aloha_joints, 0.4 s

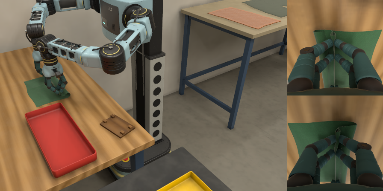R joints 88 24 -95 93 88 -84 -110, 467 -52 38, -1 0 -100, -100 1 1, 0, tips 18 -4 131, 19 11 131, -19 7 132, -19 -8 132. L joints 74 37 -79 100 78 -93 -119, 470 125 36, 0 0 -100, 100 -1 0, 0, tips 19 5 132, 19 -11 132, -19 -9 132, -19 6 132. Torso joints 678. Base. Camera 706 1212 685, -46 -70 -55, -84 55 0
[1.290, 0.645, -1.376, 1.746, 1.356, -1.631, -2.077, 0.00, 0.019, 0.005, 0.132, 0.019, -0.011, 0.132, -0.019, -0.009, 0.132, -0.019, 0.006, 0.132, 1.535, 0.427, -1.667, 1.630, 1.536, -1.466, -1.925, 0.00, 0.018, -0.004, 0.131, 0.019, 0.011, 0.131, -0.019, 0.007, 0.132, -0.019, -0.008, 0.132, 0.678, 0.000, 0.000, 0.000]

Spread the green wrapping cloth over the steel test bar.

[1.269, 0.643, -1.392, 1.735, 1.329, -1.601, -2.083, 0.00, 0.019, -0.013, 0.122, 0.019, 0.015, 0.119, -0.019, 0.017, 0.118, -0.019, -0.020, 0.117, 1.509, 0.422, -1.679, 1.616, 1.508, -1.441, -1.929, 0.00, 0.018, 0.012, 0.122, 0.019, -0.012, 0.119, -0.019, -0.017, 0.118, -0.019, 0.016, 0.118, 0.686, 0.000, 0.000, 0.000]
